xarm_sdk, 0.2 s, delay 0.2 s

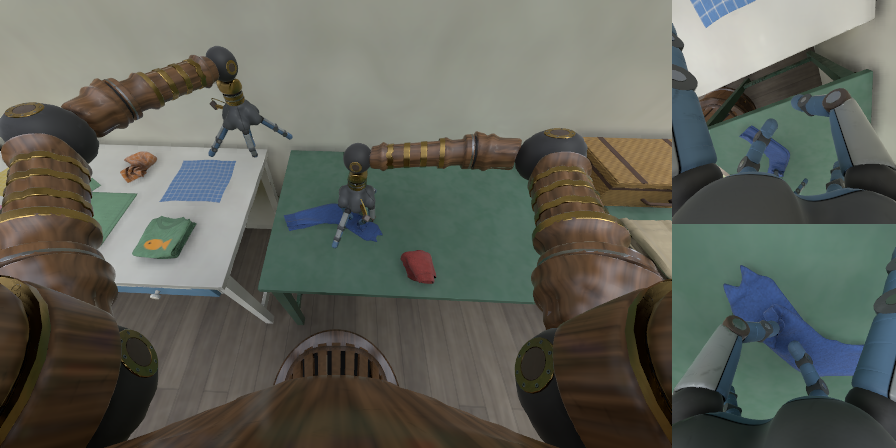R 601 -73 845, -3 -5 -100, 53 84 -6, 26, tips 0 -23 179, 146 0 157, 0 23 178, -146 0 157. L 827 323 989, 0 0 -100, 94 35 0, 36, tips 0 28 179, 146 0 157, 0 -28 179, -146 0 157. Base. Head 0 56. Camera 109 1 1546, 55 0 -83, 1 -100 0
right.set_servo_cartesian([600.8, -72.9, 845.0, -176.6, 0.3, 147.7])
right.set_gripper_position(113)
right.move_thumb(0.0, -23.0, 178.8)
right.move_index(146.2, 0.0, 157.3)
right.move_middle(-0.1, 22.6, 178.4)
right.move_ring(-146.2, 0.1, 157.3)
left.set_servo_cartesian([826.9, 322.8, 988.9, -179.9, 0.1, 110.5])
left.set_gripper_position(158)
left.move_thumb(0.0, 28.0, 178.6)
left.move_index(146.2, -0.1, 157.5)
left.move_middle(-0.1, -27.9, 178.5)
left.move_ring(-146.2, 0.0, 157.4)
base.move(0.0, 0.0, 0.0)
head.move(0.3, 56.1)

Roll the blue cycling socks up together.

right.set_servo_cartesian([595.8, -78.6, 866.9, -175.8, 0.0, 147.7])
right.move_thumb(0.0, -22.6, 178.6)
right.move_index(146.2, 0.0, 157.1)
right.move_middle(-0.1, 22.4, 178.7)
right.move_ring(-146.2, 0.1, 157.1)
left.set_servo_cartesian([826.9, 323.5, 988.3, -180.0, 0.1, 110.5])
left.move_thumb(0.0, 27.9, 178.6)
left.move_index(145.6, -0.1, 157.3)
left.move_middle(-0.2, -28.0, 178.5)
left.move_ring(-146.4, 0.0, 157.7)
base.move(0.0, -0.1, 0.0)
